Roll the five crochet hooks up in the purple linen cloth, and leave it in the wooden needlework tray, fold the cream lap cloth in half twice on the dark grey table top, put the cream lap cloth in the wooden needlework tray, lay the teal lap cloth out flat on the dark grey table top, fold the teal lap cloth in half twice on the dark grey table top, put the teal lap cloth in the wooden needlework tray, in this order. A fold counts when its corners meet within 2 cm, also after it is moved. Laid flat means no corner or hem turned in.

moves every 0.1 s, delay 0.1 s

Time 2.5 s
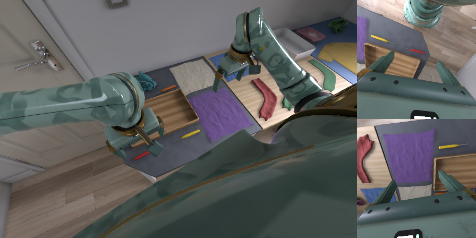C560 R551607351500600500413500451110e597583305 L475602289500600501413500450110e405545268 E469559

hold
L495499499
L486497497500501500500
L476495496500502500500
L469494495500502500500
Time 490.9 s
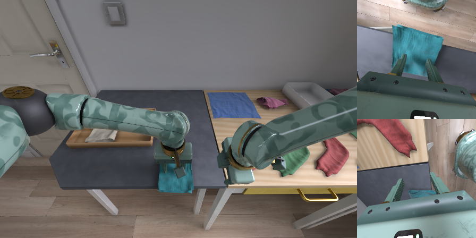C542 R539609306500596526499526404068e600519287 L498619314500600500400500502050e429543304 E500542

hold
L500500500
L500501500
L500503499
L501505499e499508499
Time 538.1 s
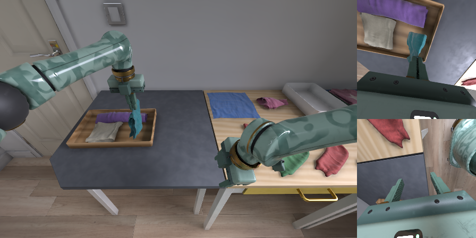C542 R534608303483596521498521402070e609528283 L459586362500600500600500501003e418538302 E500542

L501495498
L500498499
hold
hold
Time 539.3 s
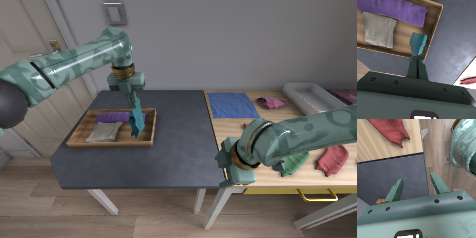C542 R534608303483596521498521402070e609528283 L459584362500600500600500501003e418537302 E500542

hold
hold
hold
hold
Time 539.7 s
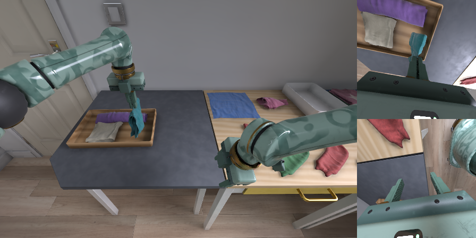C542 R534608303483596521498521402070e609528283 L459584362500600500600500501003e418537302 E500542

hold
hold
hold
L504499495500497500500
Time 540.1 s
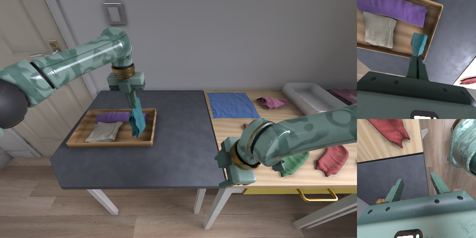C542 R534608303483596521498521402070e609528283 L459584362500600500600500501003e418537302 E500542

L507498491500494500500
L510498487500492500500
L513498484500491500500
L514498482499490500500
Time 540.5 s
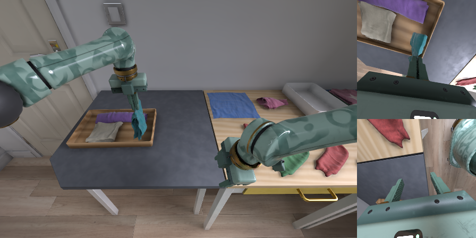C542 R534608303483596521498521402070e609528283 L463584358500600501599500511003e417536301 E500542

L514498482499489500500
L514498483500489500500
L515498482500489500500
L515497482499490500500
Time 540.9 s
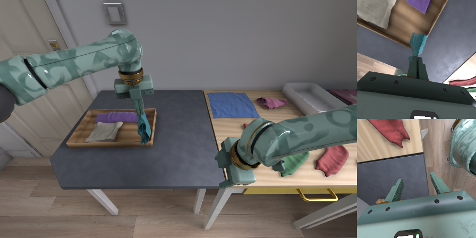C542 R534608303483596521498521402070e609528283 L469583350500600501596500527003e415534301 E500542

L514497483499490500500
L514498483500489500500
L514498482500489500500
L514498482499489500500
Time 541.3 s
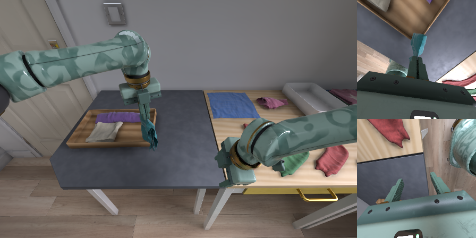C542 R534608303483596521498521402070e609528283 L475582342500600501590500543003e415530300 E500542

L513499483499489500500
L511500484499488500500
L510500484499488500500
L509500484499488501500
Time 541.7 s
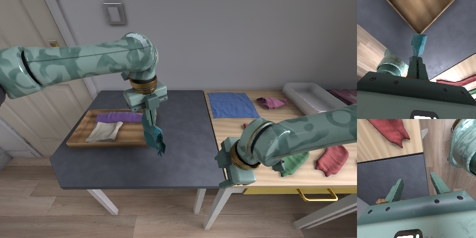C542 R534608303483596521498521402070e609528283 L480582336500600500582500557003e416528300 E500542

L509500484499488501500
L510500484499488500500
L510500484499488500500
L509500485499488501500
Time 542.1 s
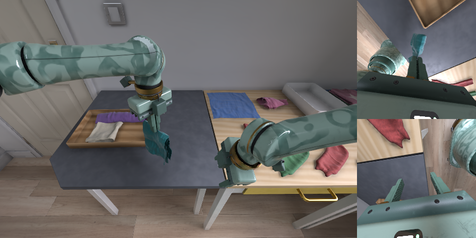C542 R534608303483596521498521402070e609528283 L484583329499600498571502571003e418525300 E500542

L509500485499488501500
L509501484498487500500
L509500484498487500500
L509500484499488500500e507489499
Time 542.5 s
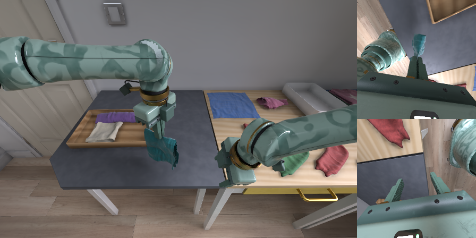C542 R534608303483596521498521402070e609528283 L488583323499600496556503583003e420522300 E500542

L510501484499488501500
L510500484499488501500
L509500484499488500500
L509500484499488500500
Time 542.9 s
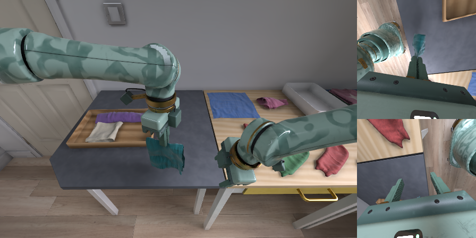C542 R534608303483596521498521402070e609528283 L492584316499600495540505591003e423518299 E500542

L509500484499488500500
L509500485499488501500
L509501485499488501500
L508502485498489500500
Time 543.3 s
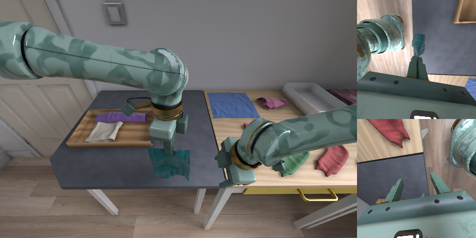C542 R534608303483596521498521402070e609528283 L496584309499600494523506597003e425514299 E500542

L506504485498491500500
L504506485497493500500
L504506485497493501500
L503507485497494501500
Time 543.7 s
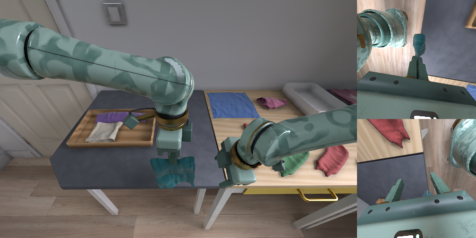C542 R534608303483596521498521402070e609528283 L498586303500600490510510599003e428513299 E500542

L502507487497495500500
L502509489497496500500
L501510492497497500500
L501511495497498500500
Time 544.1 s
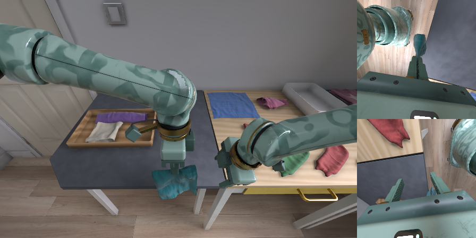C542 R534608303483596521498521402070e609528283 L499590298500599486503514599003e429514299 E500542

L500512497498499500500
L500512498498500500500
L500512499498500500500
L500512499498500500500
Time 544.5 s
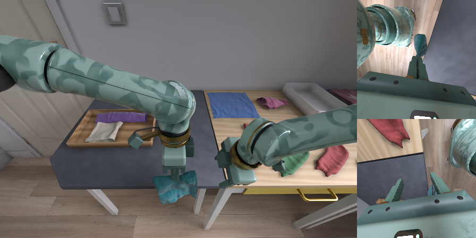C542 R534608303483596521498521402070e609528283 L499595297500598482502518598003e430518301 E500542

L500512499498500500500
L500510499
L500507499499499500500
L500503499
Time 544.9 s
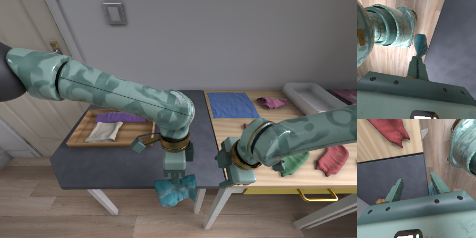C542 R534608303483596521498521402070e609528283 L499600296500598480501520598003e431522302 E500542

hold
hold
L500501502499501500500
L500502505498501500500
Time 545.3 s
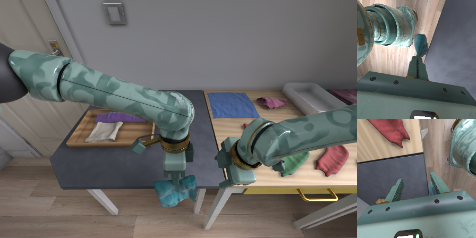C542 R534608303483596521498521402070e609528283 L499601297500598480501520598003e431523302 E500542

L499503507497500500500
L499503509497500500500
L499504510497500500500
L500504510496500500500
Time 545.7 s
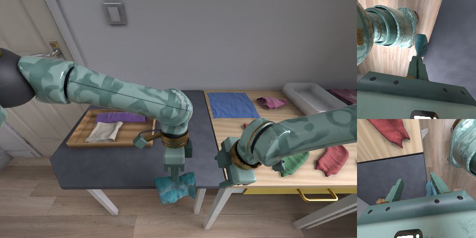C542 R534608303483596521498521402070e609528283 L499602300499597475502525597003e431526303 E500542

L500504510496500500500
L500504510497500500500
L500504510497500500500
L500505510497500500500
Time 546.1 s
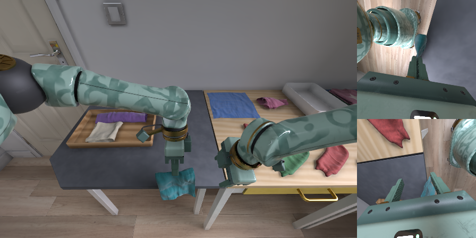C542 R534608303483596521498521402070e609528283 L499604305499595470502530595003e432529304 E500542

L500506509497500500500
L500506510497500500500
L500505510497500500500
L500505509497500500500
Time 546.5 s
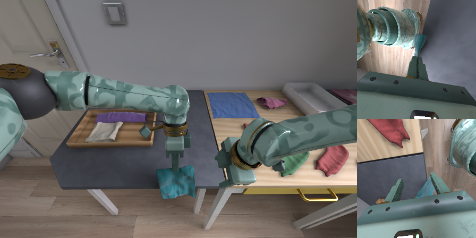C542 R534608303483596521498521402070e609528283 L499607309499594465502535593003e434533304 E500542

L500506509497500500500
L500506510498500500500
L500505510498500500500
L500505509497500500500
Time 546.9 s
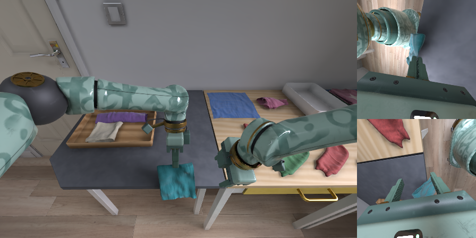C542 R534608303483596521498521402070e609528283 L499610313499592461502539592003e437537305 E500542

L500506510
L500506510499500500500
L500506510
L500506510e505513500
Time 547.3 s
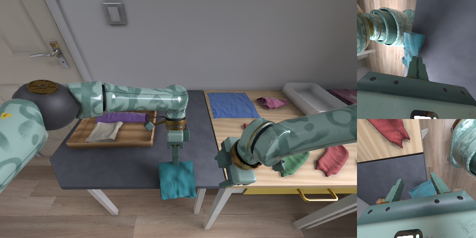C542 R534608303483596521498521402070e609528283 L499612318499591458502542591003e440540305 E500542

L500506511e505515500
L500507511e506513499
L500507511e507511499
L500506510e508511499
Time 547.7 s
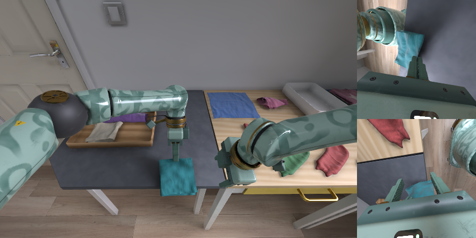C542 R534608303483596521498521402070e609528283 L499615323499591458502542591003e443546304 E500542

L500506510e509511498
L500505511e510510498
L500506511e511510498
L500505511e512510498
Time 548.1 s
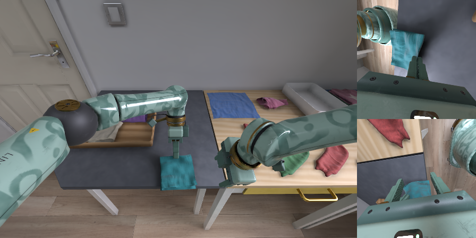C542 R534608303483596521498521402070e609528283 L499618327499591458502542591003e447551304 E500542

L500504512e513509497
L500504512e515508497
L501504511e518507496
L501503511e520506494
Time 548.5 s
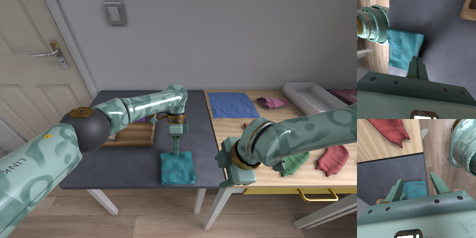C542 R534607303483596521498521402070e609528283 L500620332499590457502543590003e453554302 E500542

L500502509501500500500e519505494
L500502507e516503495
hold
hold
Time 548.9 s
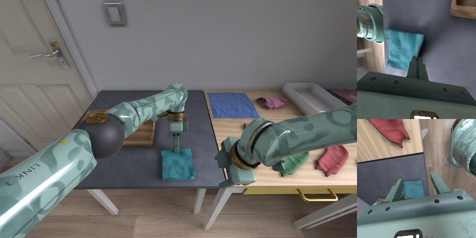C542 R534608303483596521498521402070e609528283 L500621336499591458502542591003e461557300 E500542

hold
hold
L500500499500500500513
hold
hold
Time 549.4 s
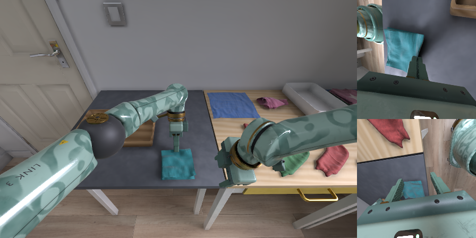C542 R534608303483596521498521402070e609528283 L500621336499591458502542591005e461557300 E500542

hold
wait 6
L499497500
L499494500501500500500
L500491501502500500500
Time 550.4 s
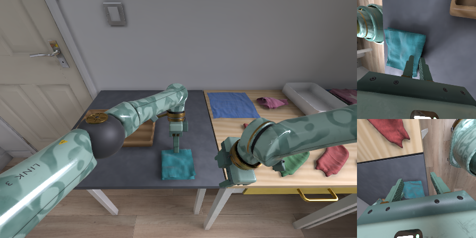C542 R534608303483596521498521402070e609528283 L500620336499591458502542591016e459556300 E500542

L500490501503499500500e487498503
L500489500504498500500e482498505
L499489499504496501512
L499491496505493502500
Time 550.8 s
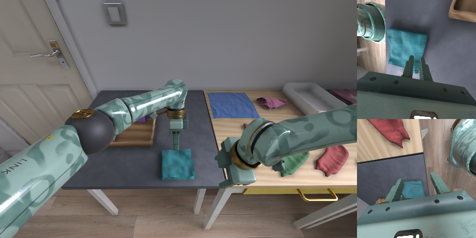C542 R534608303483596521498521402070e609528283 L500617337500593463500537593016e455555302 E500542

L499492494506490503521
L499492492507488503500
L499492492508487504510
L499493491507487504500
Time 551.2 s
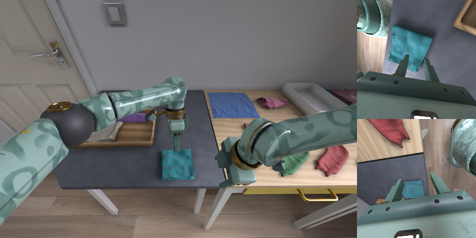C542 R534608303483596521498521402070e609528283 L499613334501596473484527595048e444552304 E500542

L499494491506487503500
L499496493505486503500
L499497494504485503500
L500499495503485502500
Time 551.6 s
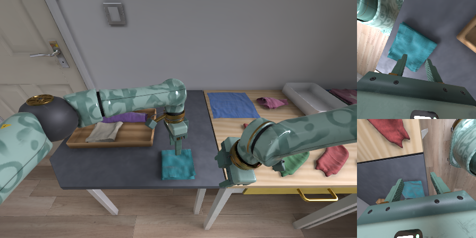C542 R534608303483596521498521402070e610528283 L499611331500599483460516590048e436547304 E500542

L500501495502485502503
L500501495502485501500
L499500496502484501500
L499500496502484502500
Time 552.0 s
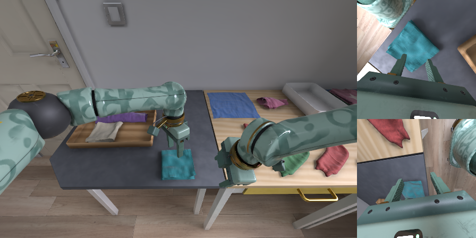C542 R534608303483596521498521402070e609528283 L499612329502599487440512579051e433546304 E500542

L500501495502485502500
L500502495502485501500
L500501496501484501500
L499500496501484501500
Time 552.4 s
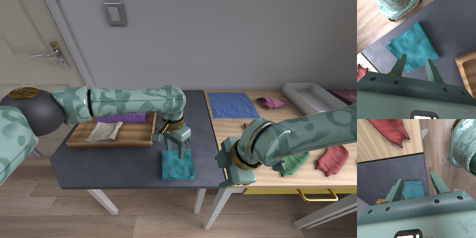C542 R534608303483596521498521402070e609528283 L499612328503599490425509566051e432544304 E500542

L499501495502485502500
L500501495502485502500
L500501495502484501500
L499500496502484501500
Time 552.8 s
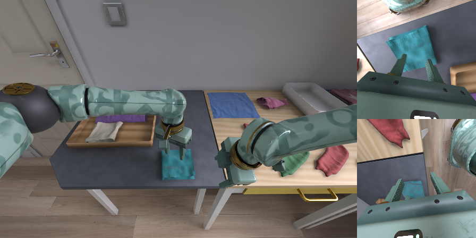C542 R534608303483596521498521402070e609528283 L499613326502600493412505546051e431542304 E500542

L499501495501485502500
L500501496502485502500
L500501496502484501500
L499501495502484501500
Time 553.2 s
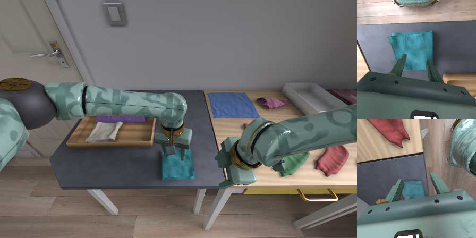C542 R534608303483596521498521402070e609528283 L498613324502600497403502524051e430539304 E500542

L499500495501486502500
L499500497501488502500
L500500497501491501500
L500500498501495500500
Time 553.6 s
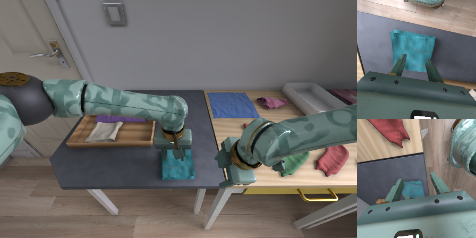C542 R534608303483596521498521402070e609528283 L498614323500600499400500504051e431537304 E500542

hold
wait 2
L500500500
L500502500
L501504500
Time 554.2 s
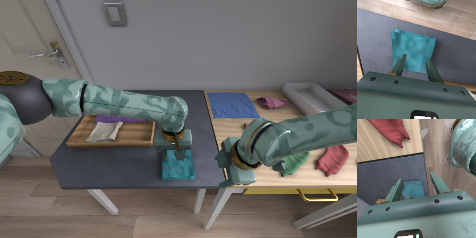C542 R534608303483596521498521402070e609528283 L498614323500600500400500501051e431536304 E500542

L501505500
L501505499
L501505499
L501505500
